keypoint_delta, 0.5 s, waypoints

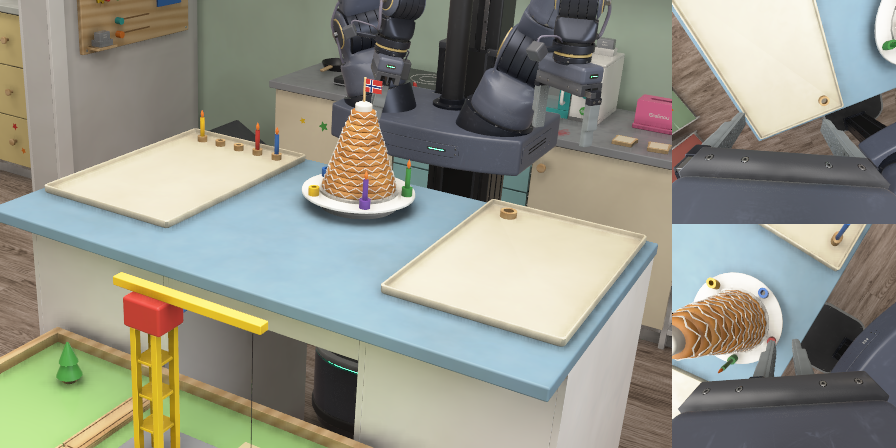R 103 549 1897, -18 98 -1, -5 0 100, 23. L 410 486 1622, 0 100 0, -49 0 87, 110. Base. Camera 704, 2 39 92, 100 -5 0

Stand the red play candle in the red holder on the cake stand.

R333528625516500489491500484 L500500500 B500500500
